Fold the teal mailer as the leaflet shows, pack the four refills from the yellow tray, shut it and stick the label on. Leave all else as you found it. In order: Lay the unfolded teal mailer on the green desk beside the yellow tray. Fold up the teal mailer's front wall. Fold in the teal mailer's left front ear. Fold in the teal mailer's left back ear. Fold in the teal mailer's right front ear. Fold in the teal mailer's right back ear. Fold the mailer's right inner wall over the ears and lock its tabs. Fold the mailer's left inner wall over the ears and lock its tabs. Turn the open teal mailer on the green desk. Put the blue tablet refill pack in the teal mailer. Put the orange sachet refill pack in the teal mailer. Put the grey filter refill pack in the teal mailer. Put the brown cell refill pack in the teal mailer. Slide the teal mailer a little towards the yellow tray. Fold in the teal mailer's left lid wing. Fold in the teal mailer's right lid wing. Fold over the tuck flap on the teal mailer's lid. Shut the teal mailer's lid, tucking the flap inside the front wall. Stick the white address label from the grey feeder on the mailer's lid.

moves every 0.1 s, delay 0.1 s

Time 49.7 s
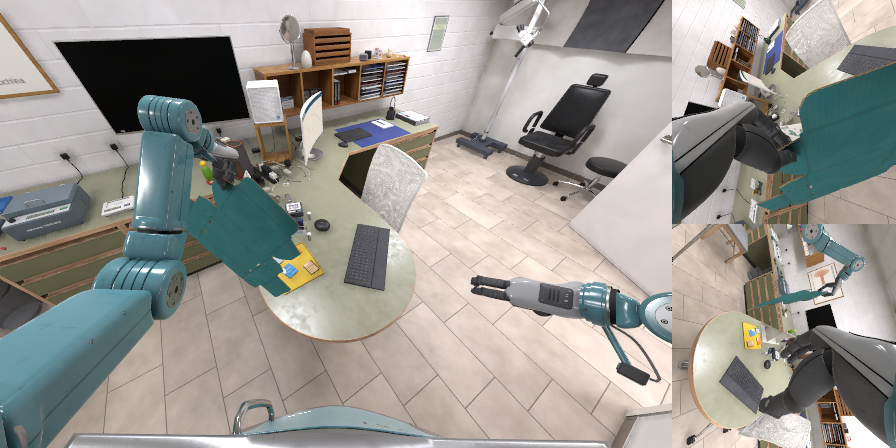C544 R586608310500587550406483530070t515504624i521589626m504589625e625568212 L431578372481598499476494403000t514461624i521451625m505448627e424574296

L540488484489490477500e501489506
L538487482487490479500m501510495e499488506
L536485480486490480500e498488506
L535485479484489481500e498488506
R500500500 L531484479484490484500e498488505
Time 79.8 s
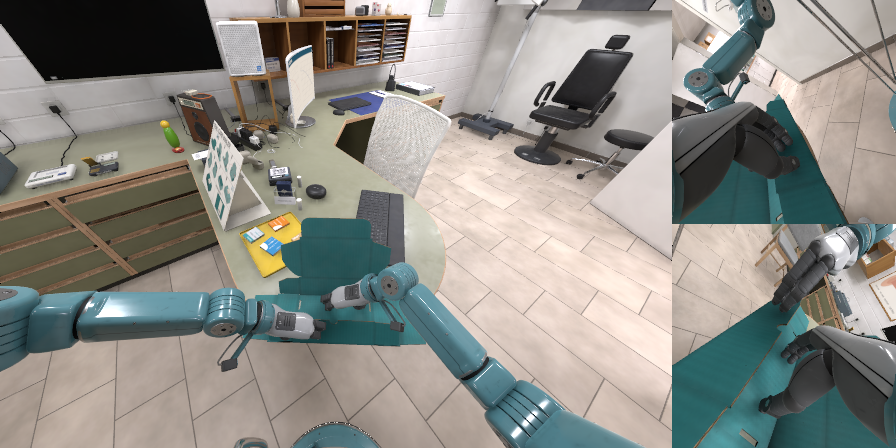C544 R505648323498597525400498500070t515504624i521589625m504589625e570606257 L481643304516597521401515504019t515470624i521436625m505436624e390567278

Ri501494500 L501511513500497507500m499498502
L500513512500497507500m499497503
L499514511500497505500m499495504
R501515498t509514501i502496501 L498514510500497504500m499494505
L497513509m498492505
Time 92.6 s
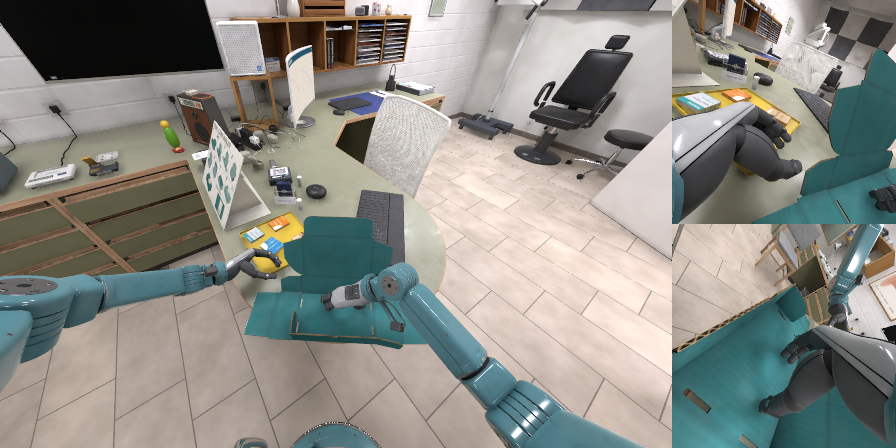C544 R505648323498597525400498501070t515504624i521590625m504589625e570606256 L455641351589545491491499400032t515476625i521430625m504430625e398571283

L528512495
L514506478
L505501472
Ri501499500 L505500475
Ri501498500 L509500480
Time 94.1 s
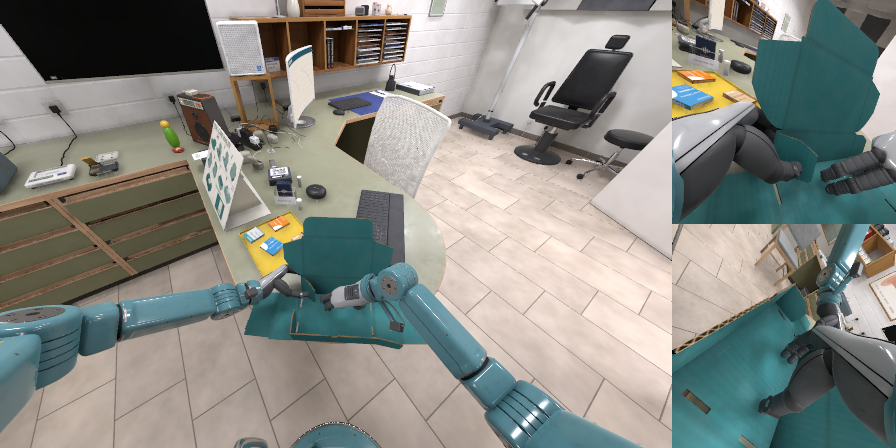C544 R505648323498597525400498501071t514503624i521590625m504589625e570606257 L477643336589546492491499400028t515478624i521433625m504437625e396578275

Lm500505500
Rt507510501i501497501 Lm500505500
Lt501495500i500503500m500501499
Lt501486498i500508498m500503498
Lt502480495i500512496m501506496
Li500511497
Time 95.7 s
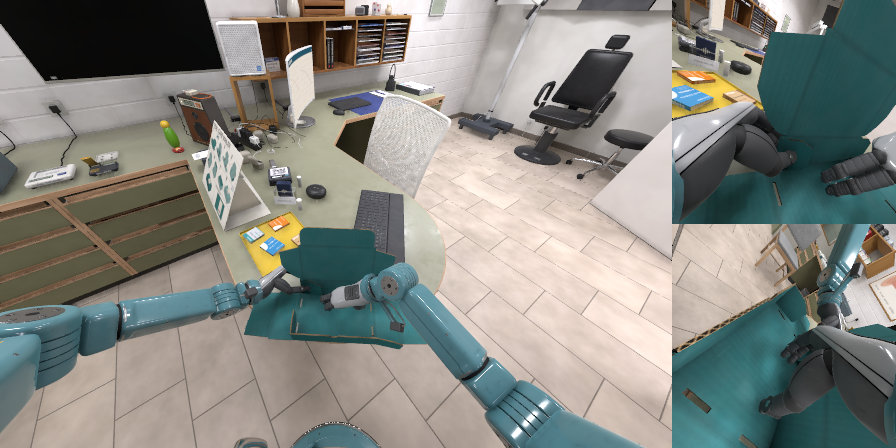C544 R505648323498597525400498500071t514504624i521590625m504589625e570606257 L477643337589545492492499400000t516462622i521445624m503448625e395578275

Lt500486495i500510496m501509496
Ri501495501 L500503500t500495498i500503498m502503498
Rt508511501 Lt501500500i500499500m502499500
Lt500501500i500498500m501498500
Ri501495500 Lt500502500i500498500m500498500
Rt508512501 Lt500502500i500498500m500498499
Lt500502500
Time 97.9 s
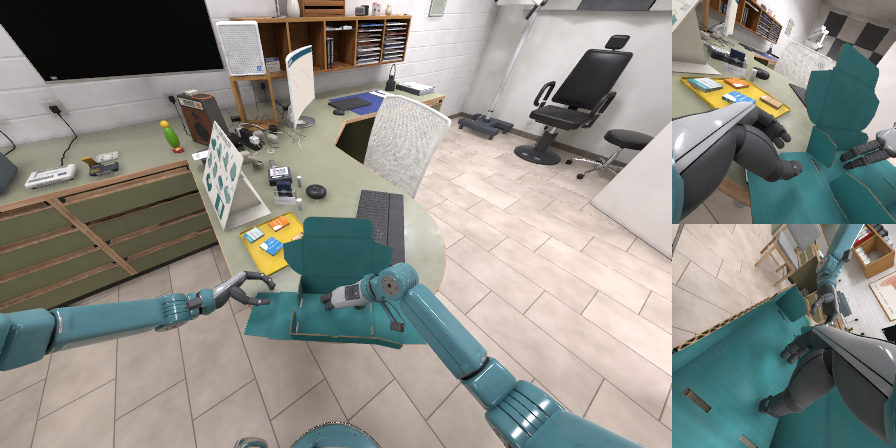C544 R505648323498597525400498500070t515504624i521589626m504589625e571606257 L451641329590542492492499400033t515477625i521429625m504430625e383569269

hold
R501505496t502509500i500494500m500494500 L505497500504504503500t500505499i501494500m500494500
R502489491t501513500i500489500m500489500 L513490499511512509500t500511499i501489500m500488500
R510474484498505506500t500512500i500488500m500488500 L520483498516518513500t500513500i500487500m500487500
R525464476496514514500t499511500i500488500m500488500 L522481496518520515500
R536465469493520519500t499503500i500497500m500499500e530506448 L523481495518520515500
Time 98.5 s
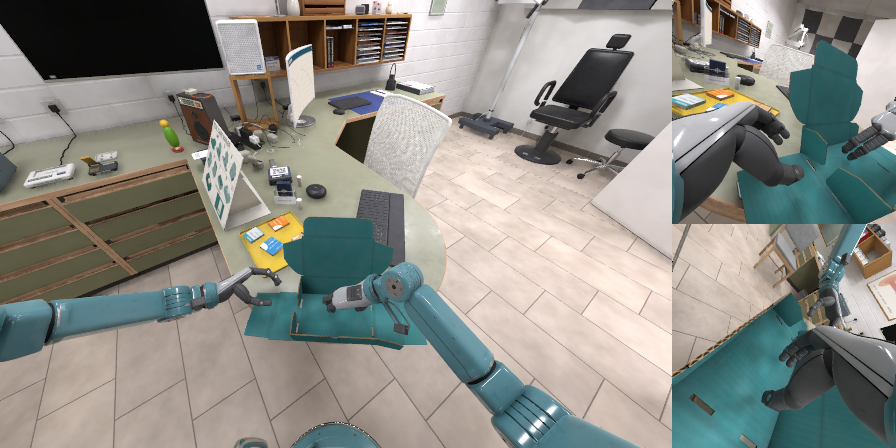C544 R508641318494597523400493506047t516516624i521578625m504579625e577607249 L456636328581556484473513405055t515488624i521418625m504418625e383563272

R540467468492523521500t501513498i500491499m500496499 L523482495518520515500
R538471469492523521500t500501500i500496500m500496500 L523483495518520515500
R536476471491523520500t500502500 L523484495518520515500
R533485474489521520500m500500501 L523487495517520515500
R530496478486520521500t500511498i500493499m500498499e502491450 L523490495517520515500
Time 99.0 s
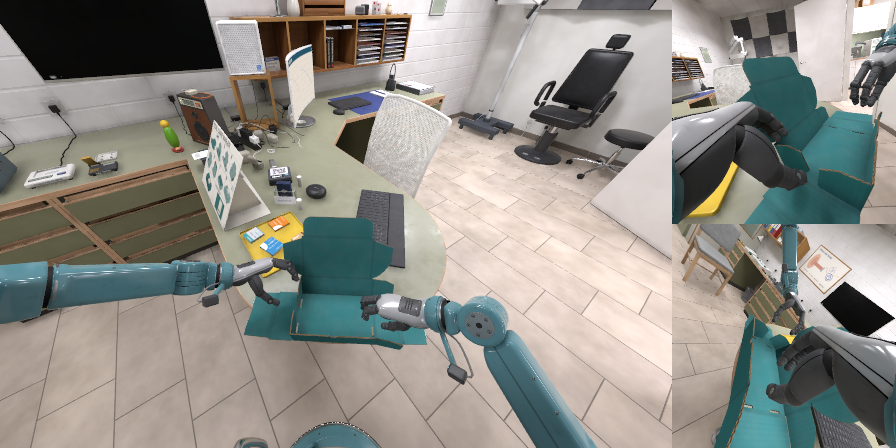C544 R526625302466593516420463547032t515523624i521570625m504572625e589605218 L467628325555582482436528429060t515491624i521416625m504416625e385551280

R526505482484519521500t499500500i500501500m500499500e495492457 L523494494517520515500
R523511484483518521500t500499500i500501500m500498500e492493463 L523498493518520515500
R522514485484517520500e490493468 L523501493518520515500
R522515485484517520500 L523502493517520515500
R522516484483518520500 L523503494517520515500
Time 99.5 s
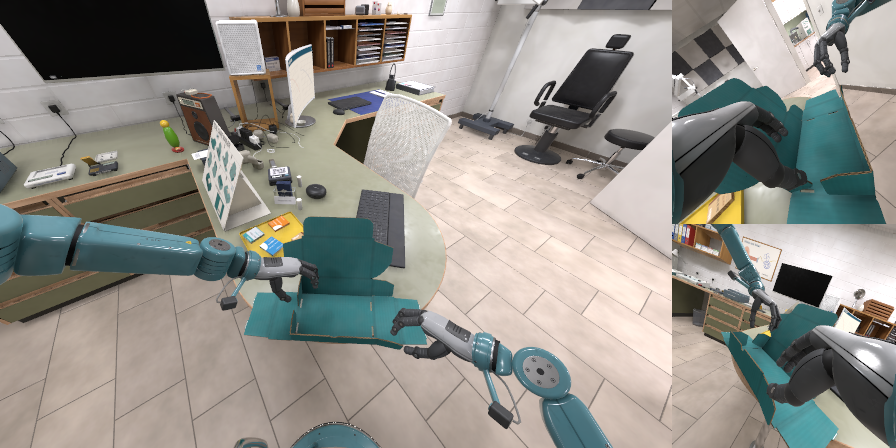C544 R538628292437577507457458580031t515524624i521570625m504571625e585601199 L478627322526597497409523466060t515491624i521416625m504416625e398539292

R521516484483518521500 L522505494518520515500
R516513488487514516500 L520511496517518514500
R508506494 L517520499514515512500
R502502498 L513530503509511508500
R500500500500500500500 L509541507504506504500
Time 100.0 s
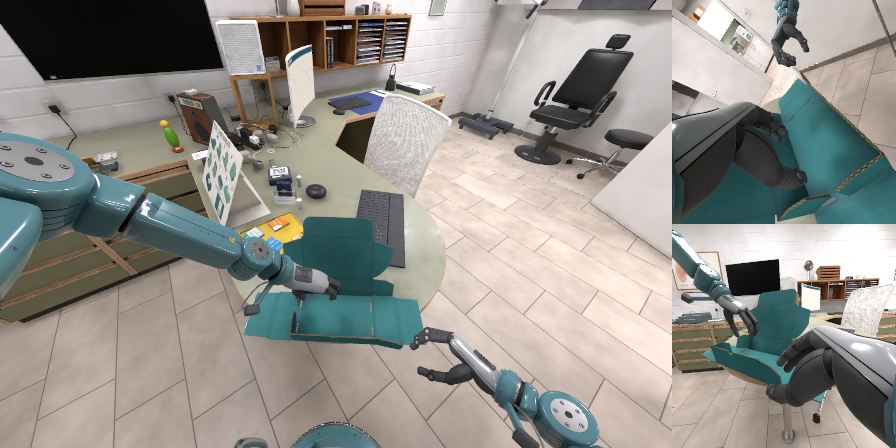C544 R545633286421560509486469594031t515524624i521570625m504571625e580599191 L488633322504598521400504502060t515491624i521416625m504416625e418535302

L505541509501501501500
L503530507
L501518504
L500511502
L499509501
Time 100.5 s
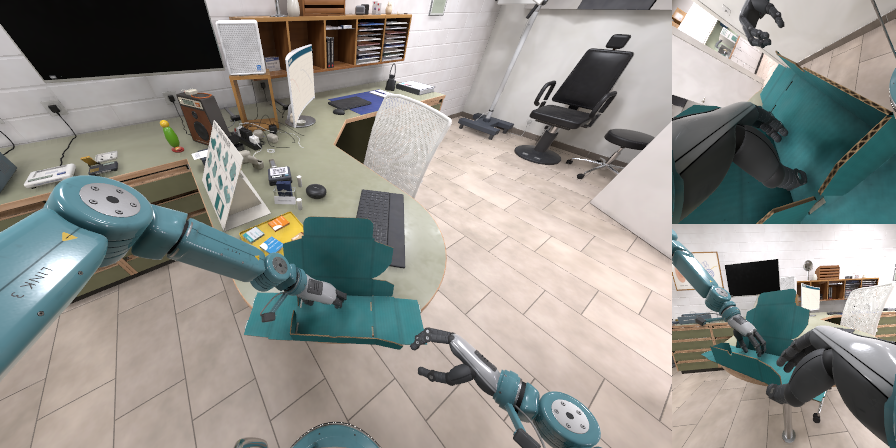C544 R545633287421560509487469594031t515524624i521570625m504571625e580599192 L490648325503597522400502505061t515492624i521416625m504416625e422547302

hold
L498509501t501498500
Lt501497500i501500501
hold
hold
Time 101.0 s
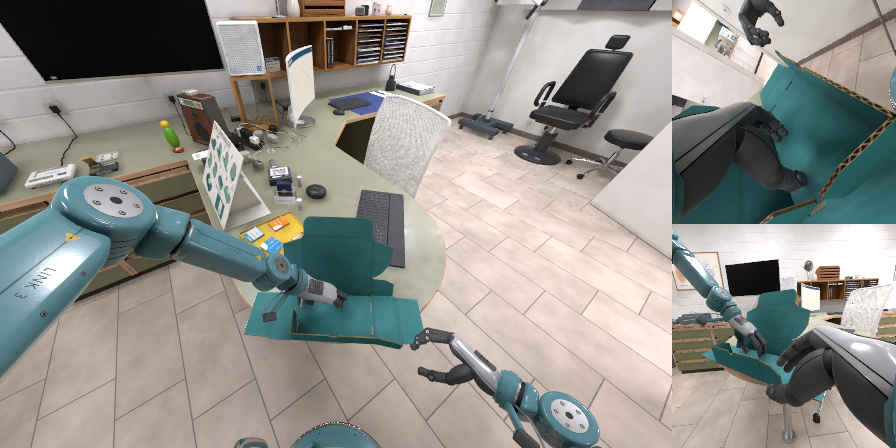C544 R545633287421560509486469594031t515524624i521570625m504571625e580599192 L490648326503597523400502505062t515493624i521416625m504416625e422547302

Lt501496500
R500501502 Li500499500
hold
Lt501495501
Lt501495501
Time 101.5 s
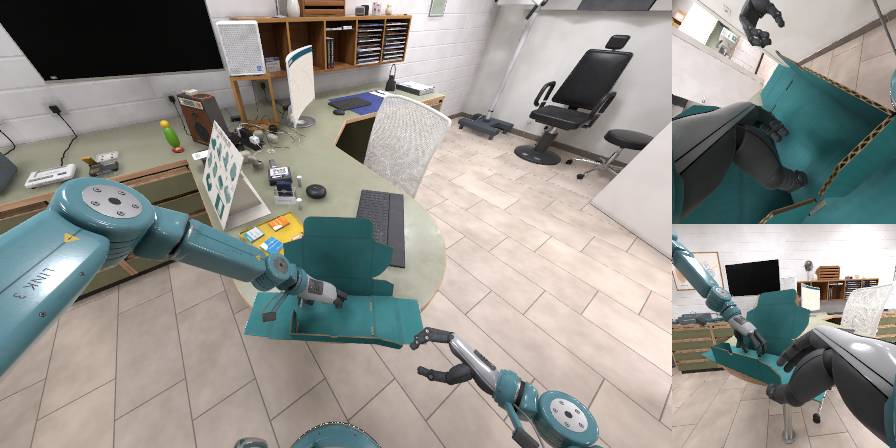C544 R545634287421560509486469594031t515524624i521570625m504571625e580599192 L490648326503597523400502505062t515492624i521416625m504416625e422547302

Lt501494501
hold
L498510500
L498511500
Lt501494500
Lt502494500i501500501
hold
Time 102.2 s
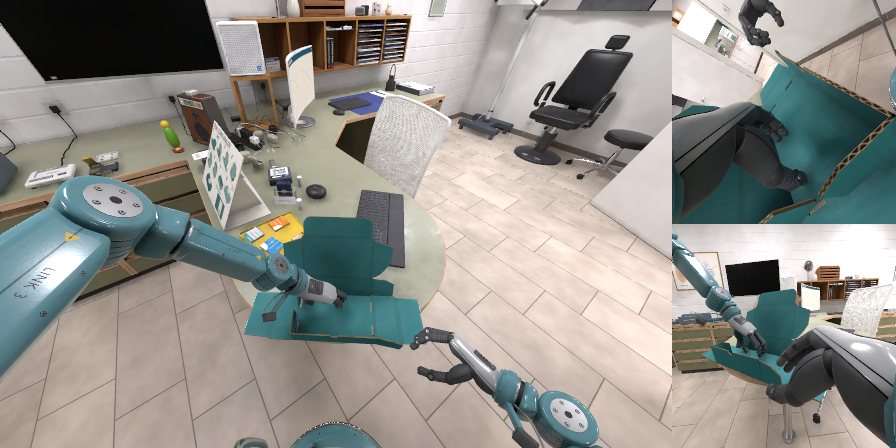C544 R545634287421560509486469594031t515524624i521570625m504571625e580599192 L490648326502597523400502504061t515491624i521415625m504416625e422547303

L499511501t502494500
hold
Lt502493500
R500501501498500501500
R501506499491504506500 L498512500
R502512496483509510500
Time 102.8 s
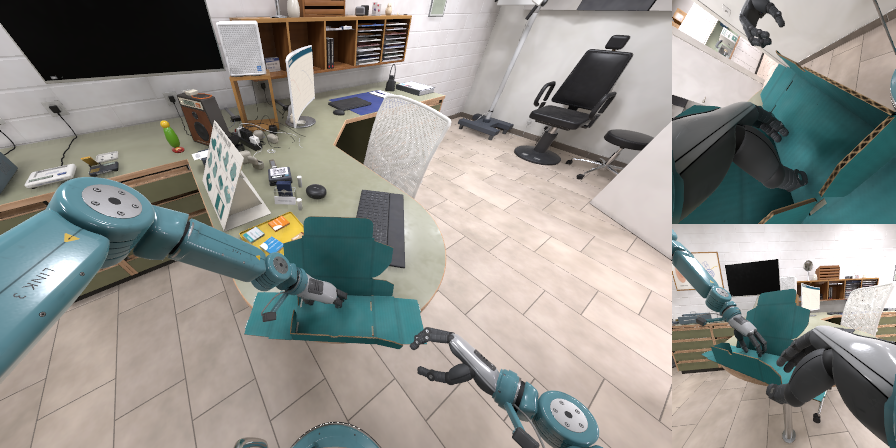C544 R545634287420559508487471595031t515524624i521570625m504571625e580599192 L490648326503597523400502505061t515492624i521416626m504416625e422547302

R497515495478511513500 Lt501492500
R490516496479511513500
R478519499487507508500
R470519503e492504503
R475512515e500507513 Lt502491500i500500499
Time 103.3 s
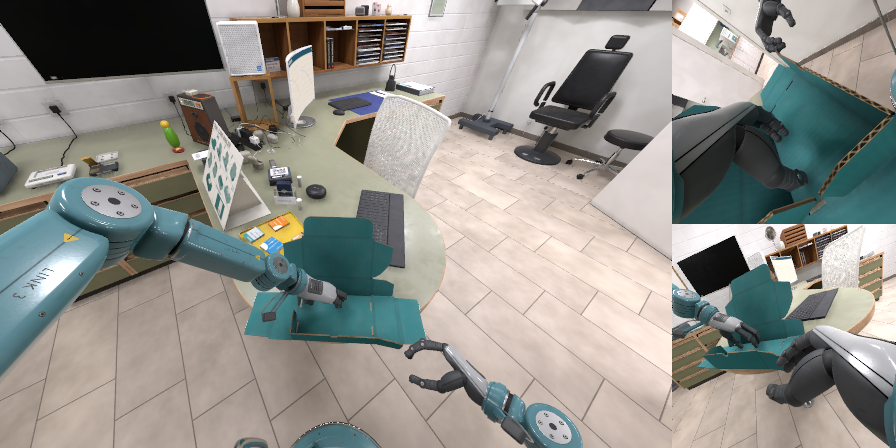C544 R538642284411545505506500600031t515524624i521570625m504571625e576600191 L490648326503597523400502504061t515492624i521416626m504416625e421547302

R487505527
R494501530
R495500526
R491500522
R486500518 Li500502501
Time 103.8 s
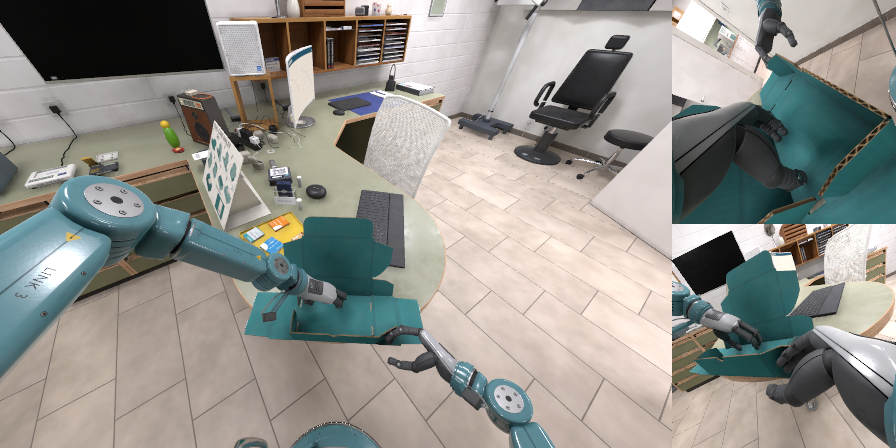C544 R532644296411546505506499600030t515524624i521569625m504570625e576605202 L490648326502597523400501504061t515491624i521414625m504416625e422547303

R482500513e497505510
R479501508i501504501e502503507
R477502503e499502503
R477502500t500501501i500499501m500497500e497501501 Lt502491501i501502501
R484502499t500504501i500499500m500495500e498500500
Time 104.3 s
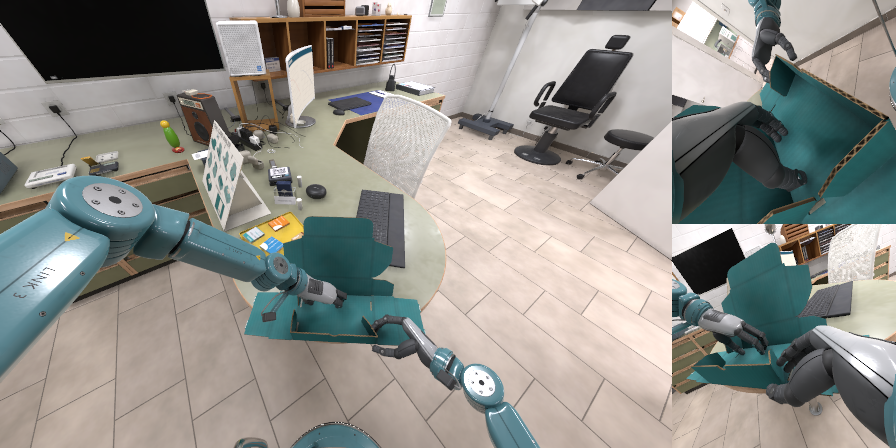C544 R522644300411546505506499600032t515524624i521571626m504570625e575606205 L490648326503597523400502505061t515491624i521415625m504416625e422547303

Rm500495500 Li501502501
R500501501499500500500t500506500m500501500 Lt502491500
Rt500506500m500502500 Lt501495500i500501500
Rt500506500 Lt501494500i500503500m500502500
R500501501t500506500 Lt501489499i500507499m500504499
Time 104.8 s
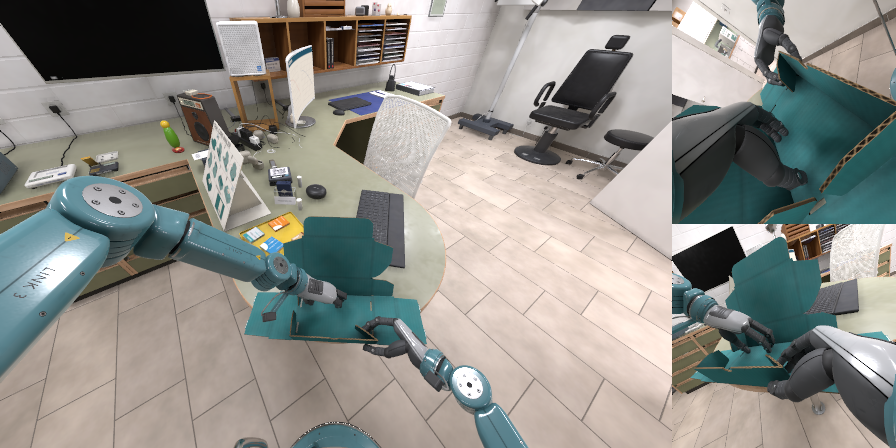C544 R519644300411546505506500600023t515531625i521570626m504569626e575607205 L490648326503597523400502504061t515491625i521415626m504416625e422547303

Rt500506500 Lt501487499i500508500
Rt500502499i500498499m500499499 Lt501487499m500502500
Rt501510496i499492498m500496498 Lt501490500i500506500m500500501
Rt501518493i499486497m500493498 Lt502495500i500504500m500498501
Rt502524491i499484496m500492498 Lt502497500i500503500
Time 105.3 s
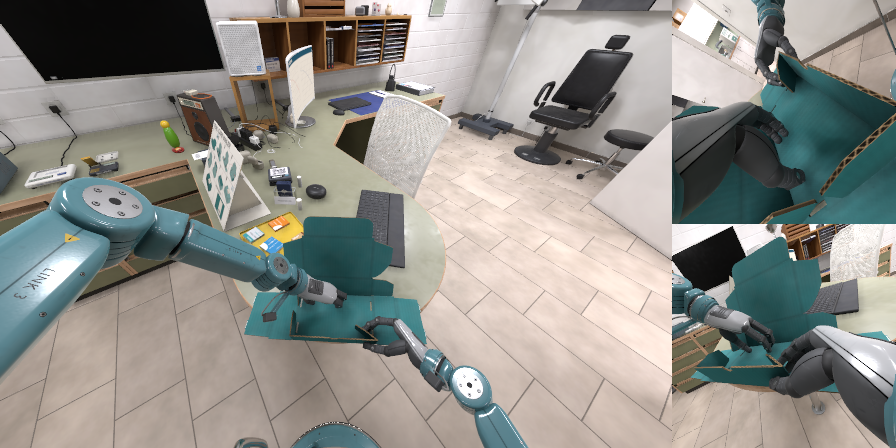C544 R519644300411546505506500600015t516536624i521567625m504567624e575607205 L491648326503597523400502505056t513488624i521417625m504419625e422547302

Rt502521491i500487496m500494498 Lt502498500i500502500m500498500
Lt502499500i501501500
Rt502517492i500488496m500495499 L497512500t502500500
Lm500499500
Lt501501501
Rt501515494 L497513500i500500501
Rt500512496i499492498m500497499
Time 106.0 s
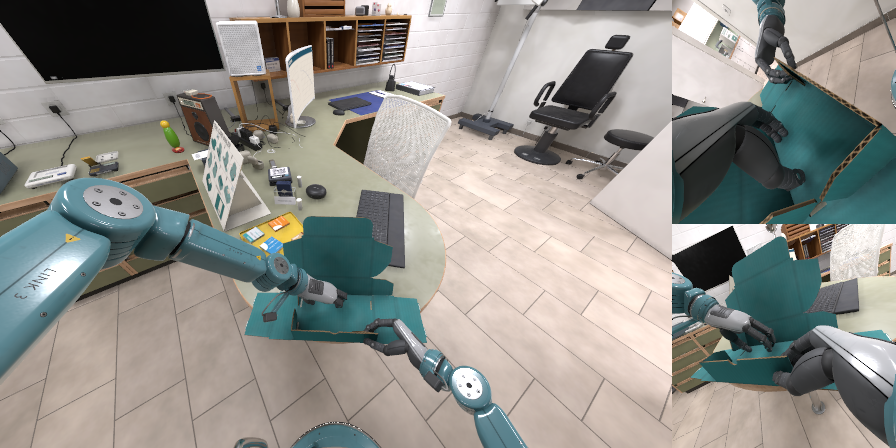C544 R519644300411546505506500600001t516544622i521561624m504560624e575607205 L491648326503597523400502504057t514489624i521417625m504417625e422547303

Rt501514494i499490496m500496498 L497513500
Rt500511496i500492498m500497499
Rt501512495i500491497m501496498 Li501499500
Rt500509497i500493498m500497499
Rt500503499i499498499m500499500 Lm500499500
Rt500499500i499500500m500501500
Ri500501500m500502500 L497512500
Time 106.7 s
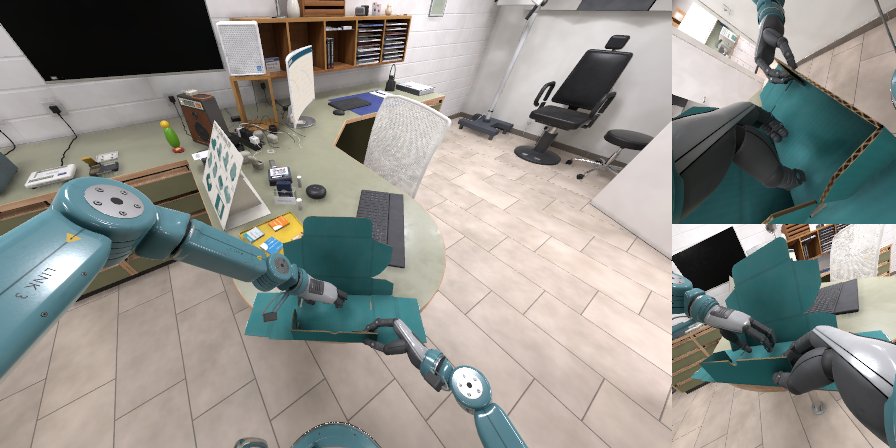C544 R519644300411546505506500600003t515542623i520561624m504561624e575607205 L491648326503597523400502504058t513489624i520417625m504416625e422547303

Rt500499500i500502500
hold
R501501501t500499500i500501500m500502500
R508501501t500488500i500508500m500508500
R517501500t500481500i501512500m500510501
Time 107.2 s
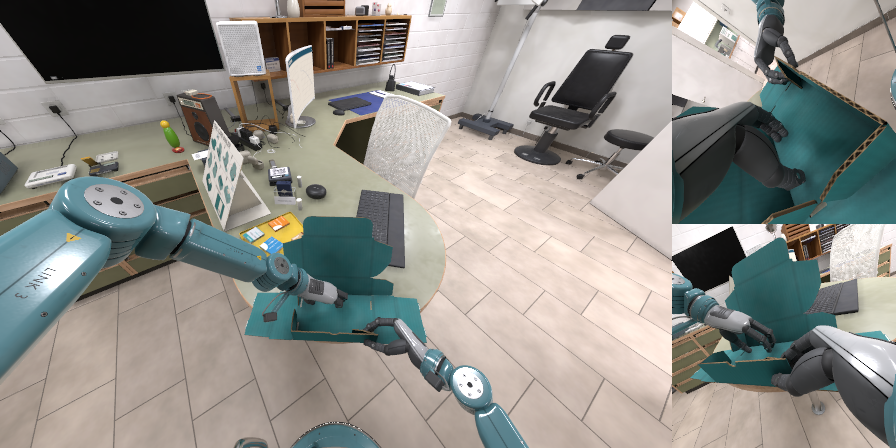C544 R520644300411546505506500600012t516538624i520566625m504565624e576606205 L491648326503597523400502504058t513489624i520417625m504416625e422547303

R523501500t500481500i501513500m500508501
R525501500t500491501i501506501m500502501
R526501500i500500501m500499501
R527500500i500496500
R534495503i500495500m500499500
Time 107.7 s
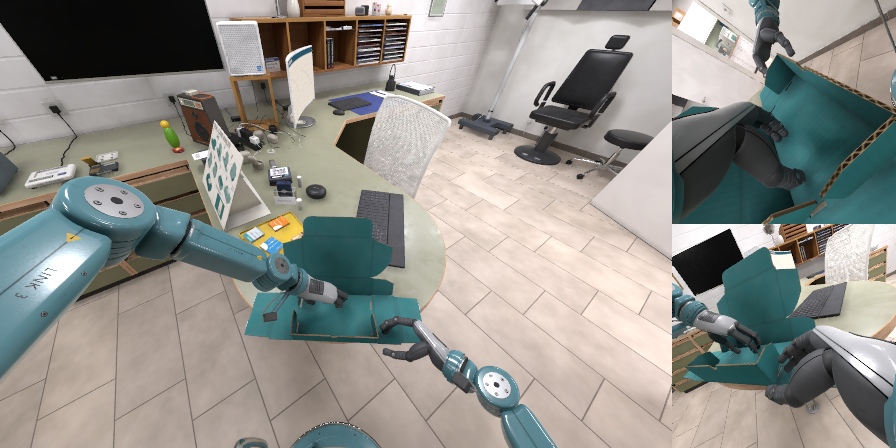C544 R534644299411546505506500600035t515522624i521575626m504571626e583604204 L491648326503597523400502504058t513489624i520417625m504416625e422547303

R540490509t500501500i500495500
R536490522i500497500
R528492536
R519494548
R513496556
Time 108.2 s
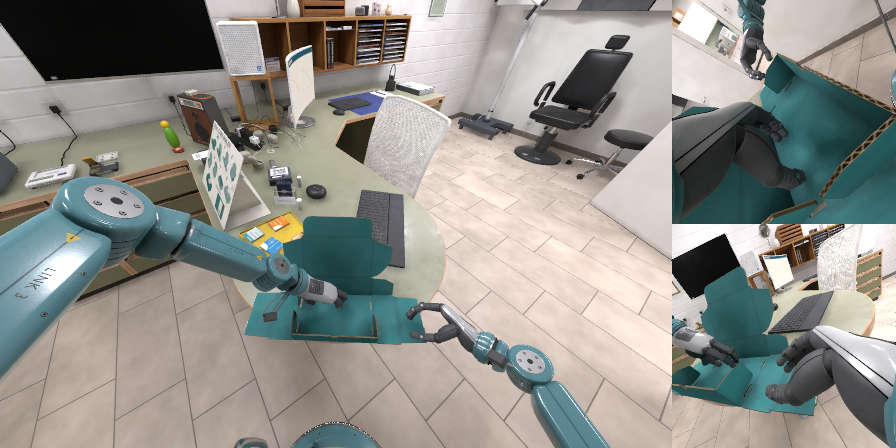C544 R550639313411546505506500600032t516523624i521570625m504570625e592604217 L491648326503597523400502504058t513489624i520417625m504416625e422547303

R505498559
R499500558
R491504554
R483508547
R471513536
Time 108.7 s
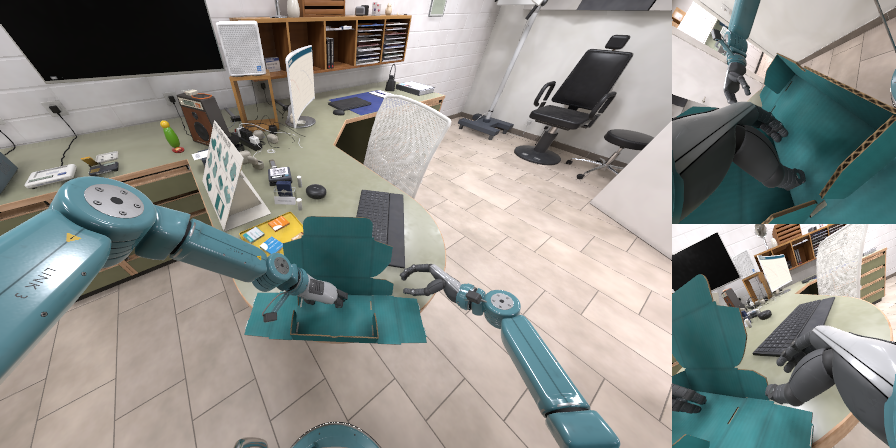C544 R548640341411545505505500600032t516523624i521570625m504570625e587605245 L491648326503597523400502504058t513489624i520417625m504416625e422547303

R465515524
R474512512
hold
hold
Rt500499500
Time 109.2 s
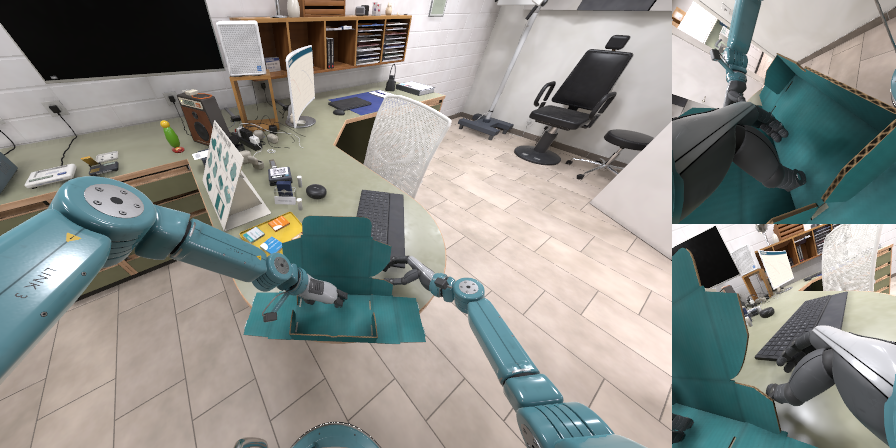C544 R538644347411546505505500600031t515524624i521570625m504570625e580605252 L491648326503597523400502504059t513491624i520419625m504416625e422547303

hold
hold
R500502501
R501502501
R501502501
hold
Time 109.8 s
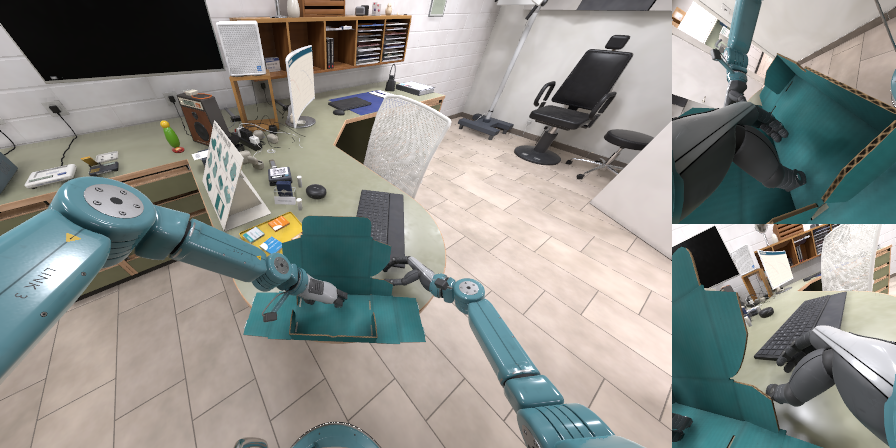C544 R538644347411546505506500600032t515523624i521570625m504570625e580605252 L491648326503597523400502504059t513491624i520419625m504416625e422547303

hold
hold
R495501488
R491501475
R490501471
R491501476
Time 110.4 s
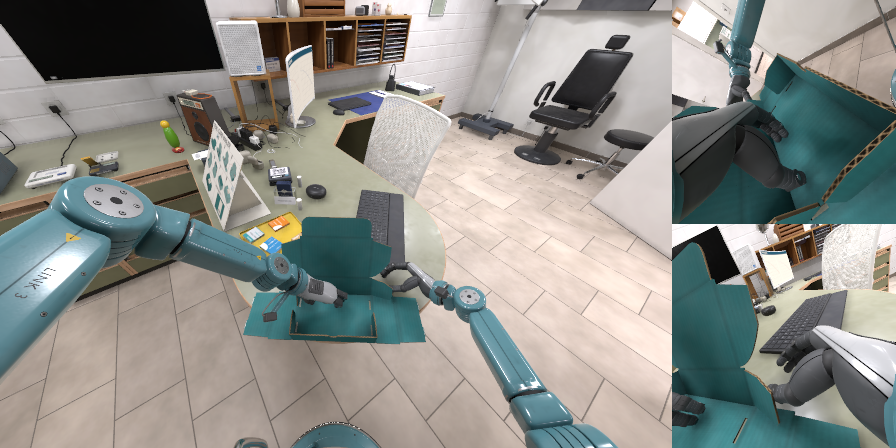C544 R536644339412546505506500600031t515524624i521570625m504570625e581607243 L491648326503597523400502504059t513491624i520419625m504416625e422547303

R488501481
R484501485
R480501490
R478501496t500497501
R477501501
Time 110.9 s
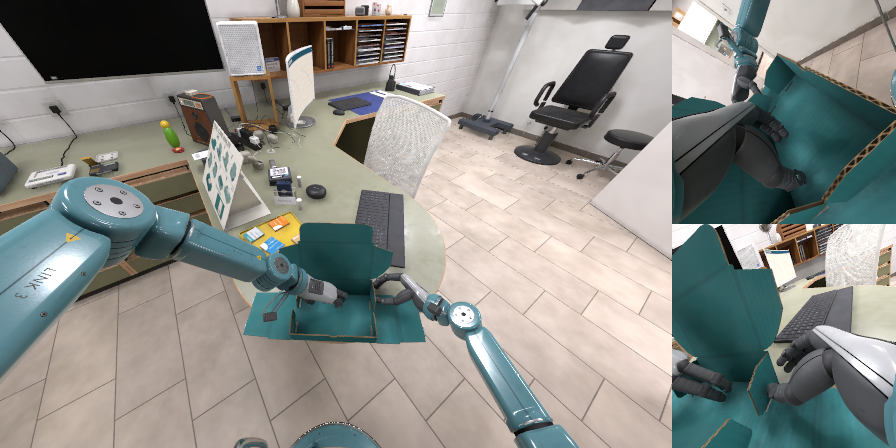C544 R527644332411546505506500600031t515524624i521570625m504570625e579609236 L491648326503597523400502504059t513491624i520419625m504416625e422547303

R477500504t500501500m500497500
R484500504t500506500m500495500
Rt501503500
Rt501500500m500495500
Rt501505499i500497500m500499500
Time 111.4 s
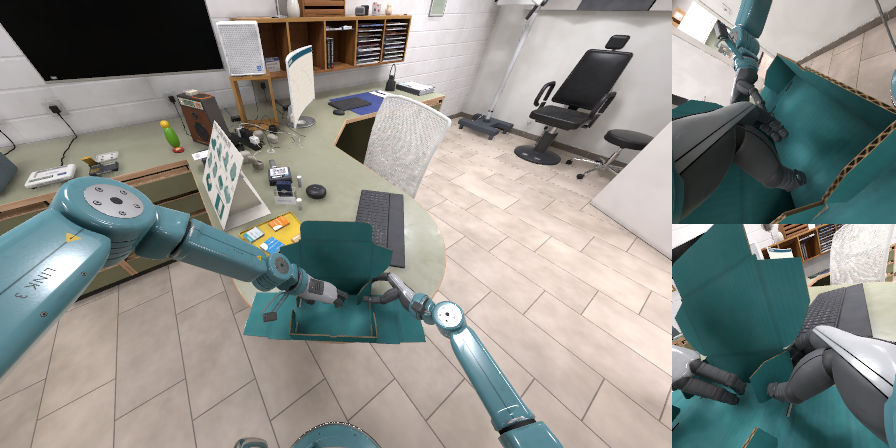C544 R521644332411546505506500600028t515526625i521571625m504566626e576610237 L491648326503597523400502504059t513491624i520419625m504416625e422547303

Rt502516496i500491498m500496498
Rt503525492i499485496m501493497
Rt502524491i499483495m501491496
Rt501516494i499484495m501490496
Rt500508497m500490496
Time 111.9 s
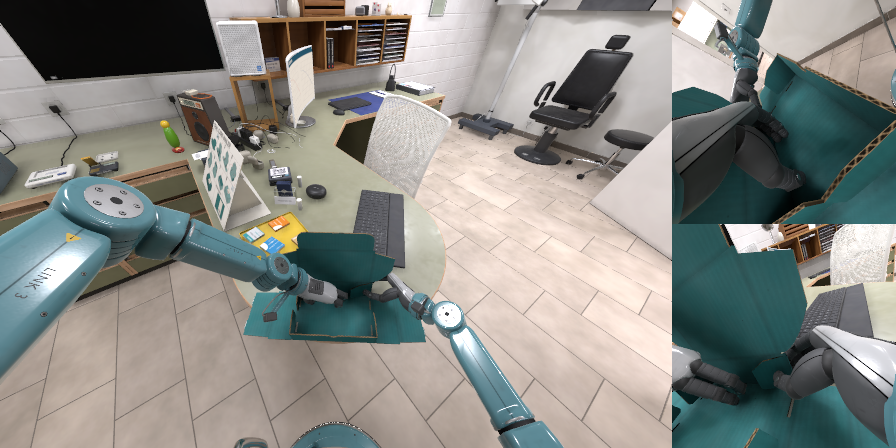C544 R521644333411546505506500600001t516545619i521561623m505561623e576610237 L491648326503597523400502504059t513491624i520419625m504416625e422547303

Rt500507498m500491497
Rt500509497i500489496m500491497
Ri500489496m500491497
Rt500511496i500488496m500490496
hold
Rt500512496i499488496
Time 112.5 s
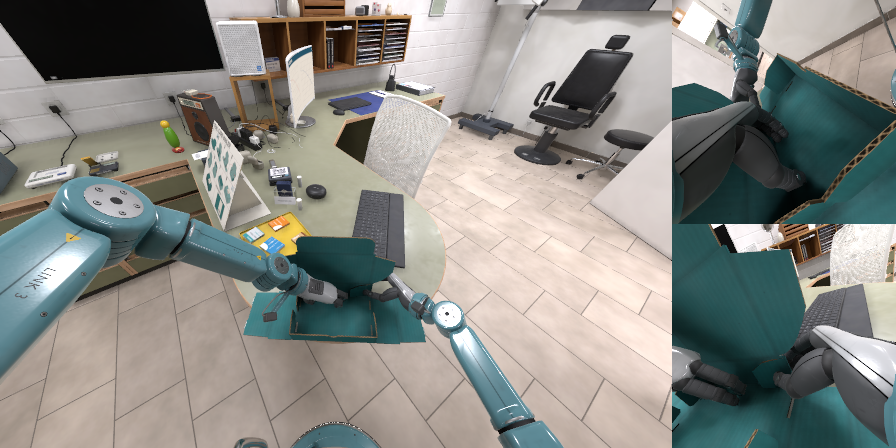C544 R521644333411546505506500600000t516543621i521559623m504559624e576610237 L491648326503597523400502504059t513491624i520419625m504416625e422547303

Rm501490496
Ri499488495m501489495
Rt500510496i500490496m500492496
Rt500503499i500497499m500497499
Rt500499500i500501500m499501500
Rt500499500i500501500m500501500
R501502500t500500499i500499499m500499499
R509502501t500500499i500499499m500499499
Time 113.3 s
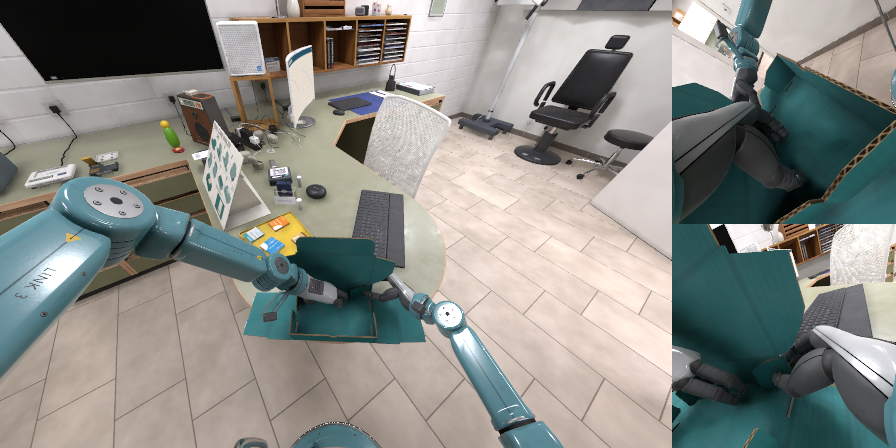C544 R521644332411546505506500600004t516542622i521561624m504561625e576610237 L491648326503597523400502504059t513491624i520419625m504416625e422547303

R517502501t500497500i500502500m500502499
R524501501t499486502i500510501m500509500
R526500500t499481502i500513501m500511500
R526501500t500485503m500508501
R528500497t500493501i500503500m500503500
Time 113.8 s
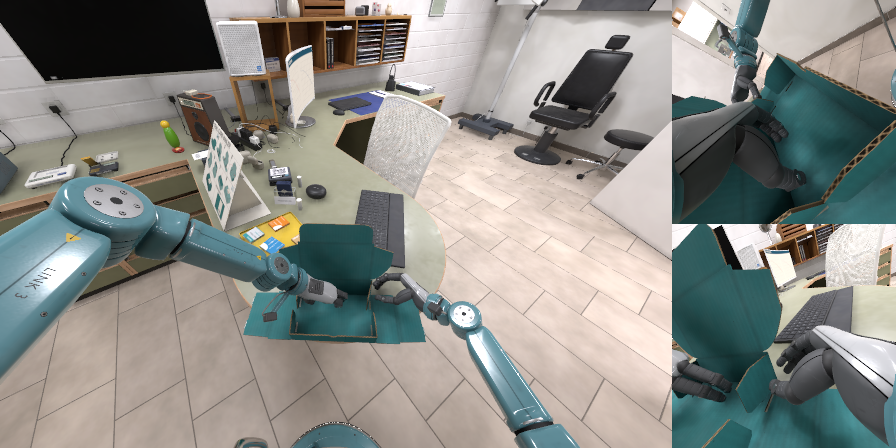C544 R532644332411546505506500600031t515525623i521573625m504571625e581608236 L491648326503597523400502504059t513491624i520419625m504416625e422547303

R536496481500500502500t500498501i500497501m500500501
R541492468500500504500i500496500
R527494475
R510498491i500499500
hold
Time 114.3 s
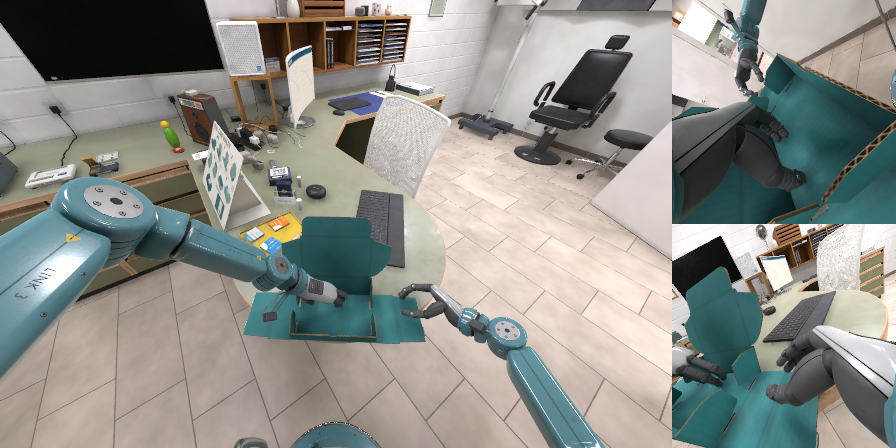C544 R547641322410543505506500600032t515523624i521570625m504571626e589606226 L491648326503597523400502504059t513491624i520419625m504416625e422547303

hold
R514503489500500501500t500503500i500497500m500496500
R527505477500499501500t500504499m500498499
R532509471500499502500t501512497i500492498m500495498
R529513471t500501500i500499500m500499500
